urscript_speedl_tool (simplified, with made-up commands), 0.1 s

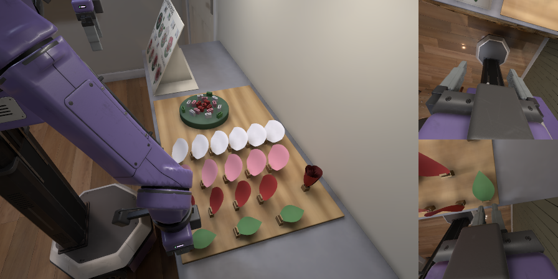R -66 508 198, 1 100 1, 26 0 -96, 18. L -360 299 749, 0 100 0, 30 0 -95, 94. Base. Camera 557, -1 71 71, 100 1 0

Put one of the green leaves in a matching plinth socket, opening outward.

right: speedl(in_tool([0.017, -0.001, 0.012, 0.00, 0.00, 0.00]), a=5)
right: rq_move(206)
left: speedl(in_tool([0.000, 0.000, 0.000, 0.00, 0.00, 0.00]), a=5)
left: rq_move(0)
set_base([0.000, 0.000, 0.00])
